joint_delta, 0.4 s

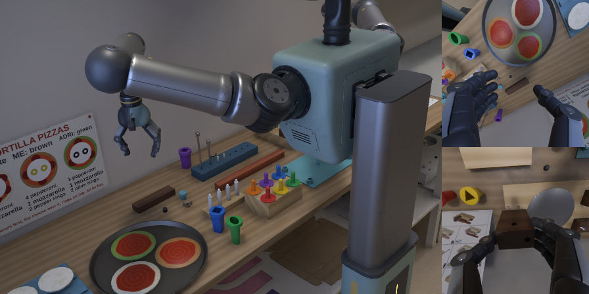R joints 102 54 -130 37 -70 32 -14, 572 -666 211, 12 3 -99, -3 100 3, 56, tips 0 -37 144, 23 34 146, 0 37 147, -23 36 147. L joints 133 57 -129 112 -80 20 9, 477 349 310, 0 -1 -100, 65 76 -1, 62, tips 0 41 144, 23 -39 146, 0 -39 147, -23 -39 147. Torso joints 868. Base. Camera -626 945 949, 68 -56 -47, -66 -75 -8

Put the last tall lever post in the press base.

R448499519493541500516485t500528492i500487498m500483497r500484497 L500500500499500500500501t500500500i500500500m500500500r500500500 B500500500
